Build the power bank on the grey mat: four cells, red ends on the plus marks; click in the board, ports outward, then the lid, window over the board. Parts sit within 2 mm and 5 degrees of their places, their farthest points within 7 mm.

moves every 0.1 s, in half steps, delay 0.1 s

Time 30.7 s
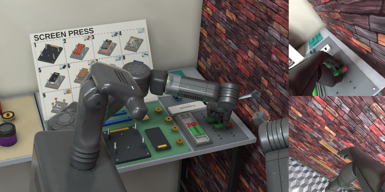C533 R597697449500600500594500534096t515488623i521606624m504606625r487607622l472604602e565682369 L578753589511599502515500401015t515471625i524439626m507441626r490460566l479461559e497696570

Lt501484495i498508498m499506497
Lm499506497r500500497l501500497
L499496498r500500497
L499490498i499509497m500507497r500500497l501499498
L499482498r500500497l500500498
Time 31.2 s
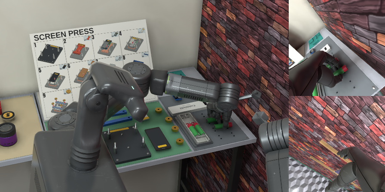C533 R597697449500600500594500534096t515488623i521606624m504606625r487607622l472604602e565682369 L578753588511599502515500401014t515469624i523440626m506441625r490460562l479461556e497696569

L496464499500504500500
L491450502500508500500i499508497r500500497l500500498
L482448505502522501500e468472518
L471458508506538502500
L457474511508556500500r500499498l500499498
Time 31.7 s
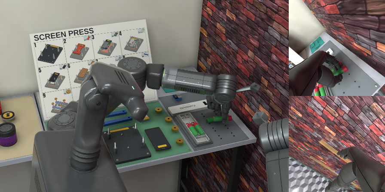C533 R597697449500600500594500534096t515488623i521606624m504606625r487607622l472604602e565682369 L575743589510599502501502400013t515469624i524440625m507441625r490460558l479460553e491691573

L447488512509568498500
L442498515509576498500
L440498514509578496500r499499499l500499499
L440498514507578496500
L440498514508578494500
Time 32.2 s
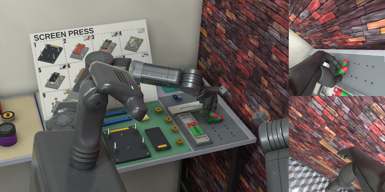C533 R597697449500600500594500534096t515488623i521606624m504606625r487607622l472604602e565682369 L562742593514599502442510419013t515469624i524440625m507441625r490458556l478459551e461694583

L442502515506576493500r500498499
L446508514506572493500
L455516512504560495500
L466522509504546495500
L480518505501528496500
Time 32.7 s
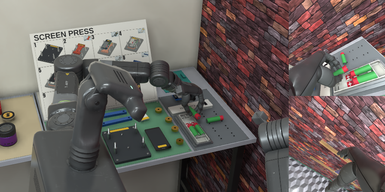C533 R597697449500600500594500534096t515488623i521606624m504606625r487607622l472604602e565682369 L550745596519598498409516462013t515469624i524441625m507441625r490457556l478458551e440698583

L489512501501514498500
hold
hold
hold
L501498498502502501500
L501502496
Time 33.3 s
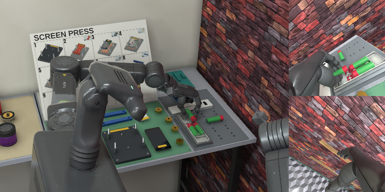C533 R597697449500600500594500534096t515488623i521606624m504606625r487607622l472604602e565682369 L549747597519598497407517467013t515469624i524441625m507441625r490457556l478458551e439698582

L503506497502502501500
L501510496502502501500
L501508498
L499506498
hold
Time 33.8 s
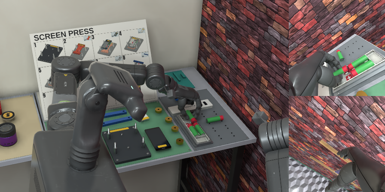C533 R597697449500600500594500534096t515488623i521606624m504606625r487607622l472604602e565682369 L549750597519598498406517469013t515469624i524440625m507441625r490457556l478458551e440698583

hold
hold
L499494498t501493498i499504499m500503498
L499490498t501500500i500501500m500501500
L501482498t500501500i500499500m500499500
L504474499501500502500t500501500i500498500m500498500
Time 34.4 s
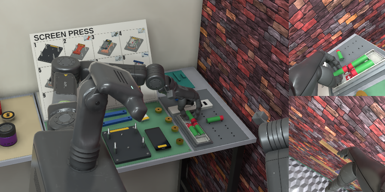C533 R597697449500600500594500534096t515488623i521606624m504606625r487607622l472604602e565682369 L549749597519598498406517469015t515470624i524440626m507440626r490457556l478458551e440698582

L514472502502498507500t500502500i500497500m500497500e524486505
L524476505504498514500t500504500i500494500m500493500r500501502l500501501
L529482508506496516500t500509500i500489500m500489500r500502504l500501504
L529492508503496518500t500511500i500487500m500487500r500503505l501502506
L521496506503498511500t500507500r500502506
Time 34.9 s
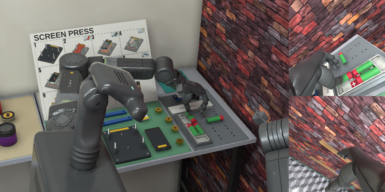C533 R597697449500600500594500534096t515488623i521606624m504606625r487607622l472604602e565682369 L555745598508600501406508468034t515478624i524429626m507429625r490459559l478460554e449695583

L512500501502498507500r500501503l500500502
L504512499t500501500r500500502l500500502
L501522496r500500502
L499530498
L498534499r500500502l500500502
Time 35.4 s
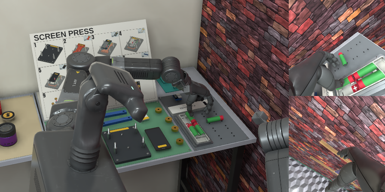C533 R596697449500600500594500534096t515488623i521606624m504606625r487607622l472604602e565682369 L556747599506600502406506467044t514483624i524424626m507424626r490460564l478461558e452695583

L496536499r500500502
L496538501l501500501
L497536503t502497501
Lt503493501
Lt503492501
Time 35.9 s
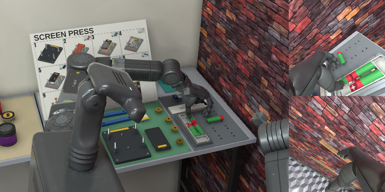C533 R596697448500600500594500534096t515488623i521606624m504606625r487607622l472604602e565682369 L556749598505600501406505467048t513487624i524424626m507424626r490460566l479461559e453695583

Lt504491501
Lt504490501
L499526504t504489500
L499518504t504488500
L501504502501498498500t504488500
L503480503501492498500t504487500
L510466501501478496500t504488499
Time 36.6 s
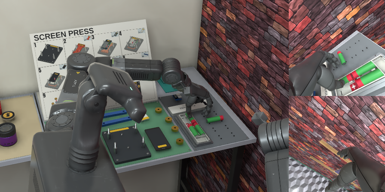C533 R597697449500600500594500534096t515488623i521606624m504606625r487607622l472604602e565682369 L556748599503600501406503465044t516483625i524424626m507424626r490460566l479461559e453695583

L517460499499460496500t503489499
L518470495497444497500t499503500
L520482495496430499500t497507500e554482494
L524492496496422499500t497508500e565482491
L528496498495418496500e579482487
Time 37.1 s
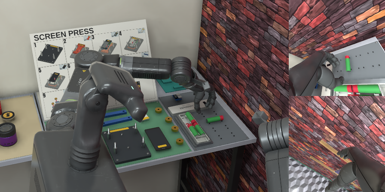C533 R597697449500600500594500534096t515488623i521606624m504606625r487607622l472604602e565681369 L561742599505600500434503425041t516480624i524424626m507424626r490460566l479461559e463692582

L528500496495418496500
L528498496497418495500
L526498495497420495500
L524502496497420495500
L523508494497426495500e590500461
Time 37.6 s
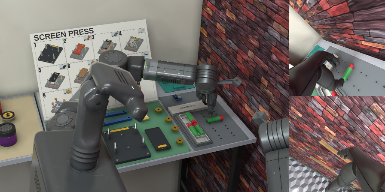C533 R597697449500600500594500534096t515488623i521606624m504606625r487607622l472604602e565682369 L568742598508600501497501400043t515482624i524424626m507424626r490460566l479461559e483690577

L520520495499436496500
L516522496501452496500
L507518498501472498500
L502508499500488500500
L498502499500496500500
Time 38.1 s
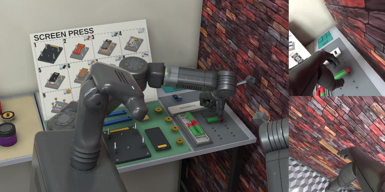C533 R597697449500600500594500534096t515488623i521606624m504606625r487607622l472604602e565682369 L572747598510599504533500405043t515482624i524424626m507424626r490460566l479461559e496692570

hold
hold
hold
L498504499t500494500i499506500m500506500
L498512499
L500524500i500506500m500506500
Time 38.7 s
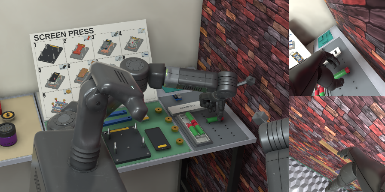C533 R597697449500600500594500534096t515488623i521606624m504606625r487607622l472604602e565682369 L572748598510599504533500406034t515478624i524428626m507428626r490460566l479461559e496693570

L500528500500502500500t500496500i500506500m500506500
L498522499t500496500i500506500m500506500
L498510499t500496500i500506500m500506500
Lt500496500i500506500m500506500
Lt500496500i500506500m500506500
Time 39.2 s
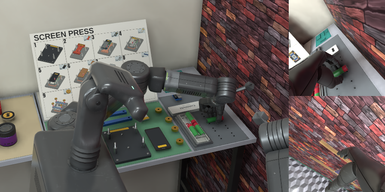C533 R597697449500600500594500534096t515488623i521606624m504606625r487607622l472604602e565682369 L572753598509599504532500405020t515472624i524437626m507437626r490460566l479461559e496695570

Lt500495500i500506500m500506500
Lt500495500i500501500m500501500
Lt500498499i500503499m499503499
Lt500493498i499506498m499505497r500500499l500500499
L499498498t501488496i498509497m499508496r500500497l500500497
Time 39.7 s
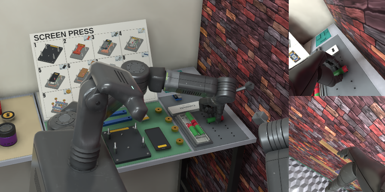C533 R597697449500600500594500534096t515488623i521606624m504606625r487607622l472604602e565682369 L572753598509599504532500405015t515470624i524440626m506440626r490460566l479461559e496695570

Lt501486496i498509497m500508496
L499492498r500500497
L499482498r500500497l501499498
L497464497501502498500l501499498
L492452498501508498500r500500497l501499498
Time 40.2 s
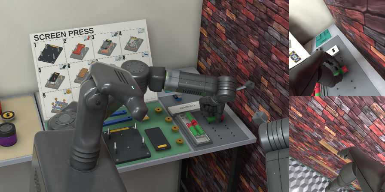C533 R597697449500600500594500534096t515488623i521606624m504606625r487607622l472604602e565682369 L572750598510599504532500405014t515469624i523441626m507441625r490460561l479460555e496694571

L484450498502520501500r500500497l500500498e473472515
L476456497504534501500
L466472496506550502500r500499498l500500498
L458488494506564502500
L452496493508572500500
